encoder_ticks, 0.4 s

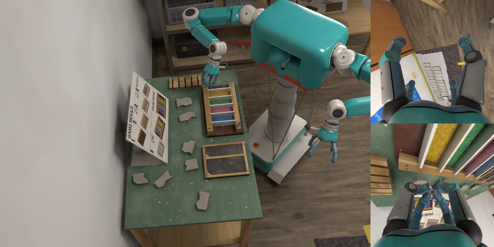R joints 50 72 -52 140 55 -84 54, 397 -266 104, 46 3 -89, 82 38 43, 9, tips 0 -11 121, 11 0 122, 0 12 121, -11 0 121. L joints 63 101 -67 135 -113 68 -50, 399 416 146, 44 17 -88, -26 -92 -30, 124, tips 0 69 123, 68 0 123, 0 -69 123, -68 0 124. Torso joints 442. Base. Camera 1251 596 1509, -34 -45 -82, -69 71 -11
2621,2864,1462,3638,2677,1087,2666,9,0,-11,121,11,0,122,0,12,121,-11,0,121,2768,3195,1288,3589,763,2825,1476,124,0,69,123,68,0,123,0,-69,123,-68,0,124,442,0,0,2048

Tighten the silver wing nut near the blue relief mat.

2621,2865,1463,3644,2677,1085,2670,0,0,16,99,-27,1,83,0,-25,86,24,1,90,2765,3205,1288,3595,763,2819,1475,124,0,69,123,68,0,124,0,-68,123,-67,0,124,442,-10,0,2011
